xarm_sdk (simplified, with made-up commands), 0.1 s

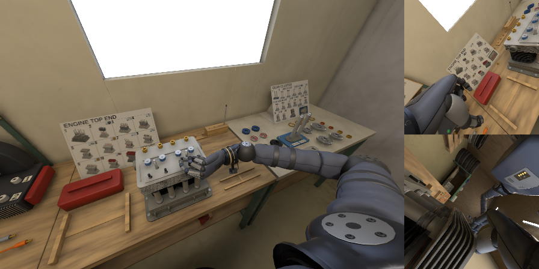R 431 -94 261, 67 74 0, -74 67 0, 3, tips 15 37 124, 24 55 125, 7 54 126, -10 43 56, -22 42 51. L 469 371 351, -1 0 -100, -91 42 1, 43, tips 15 -7 125, 15 -87 126, 6 -43 74, -10 -40 66, -21 -39 60. Base. Head -23 39. Camera 128 -34 626, 72 -31 -63, -39 -92 0
right.set_servo_cartesian([430.8, -94.4, 261.4, -12.0, 89.7, 36.0])
right.set_gripper_position(23)
right.move_thumb(15.1, 36.6, 124.1)
right.move_index(24.1, 54.5, 125.4)
right.move_middle(7.0, 53.9, 125.6)
right.move_ring(-10.1, 43.0, 56.0)
right.move_little(-21.7, 41.5, 51.1)
left.set_servo_cartesian([469.2, 371.2, 351.0, 179.6, -0.2, -114.8])
left.set_gripper_position(378)
left.move_thumb(15.0, -7.3, 124.5)
left.move_index(15.2, -86.6, 125.7)
left.move_middle(6.0, -43.3, 74.3)
left.move_ring(-9.7, -40.2, 65.7)
left.move_little(-21.5, -38.7, 59.5)
base.move(0.0, 0.0, 0.0)
head.move(-23.1, 38.8)

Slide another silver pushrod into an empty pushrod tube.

right.set_servo_cartesian([432.4, -94.1, 255.0, -31.9, 89.8, 16.1])
right.set_gripper_position(0)
right.move_thumb(15.3, 51.2, 119.1)
right.move_index(22.6, 48.2, 123.1)
right.move_middle(6.1, 46.1, 122.5)
right.move_ring(-10.2, 43.3, 55.7)
right.move_little(-21.1, 40.7, 52.0)
left.set_servo_cartesian([469.9, 371.3, 350.6, 179.6, -0.2, -114.8])
left.set_gripper_position(376)
left.move_thumb(15.3, -7.1, 124.7)
left.move_index(15.2, -86.8, 125.7)
left.move_middle(6.0, -43.3, 73.6)
left.move_ring(-9.8, -39.5, 64.9)
left.move_little(-21.3, -38.6, 59.5)
head.move(-23.0, 38.9)
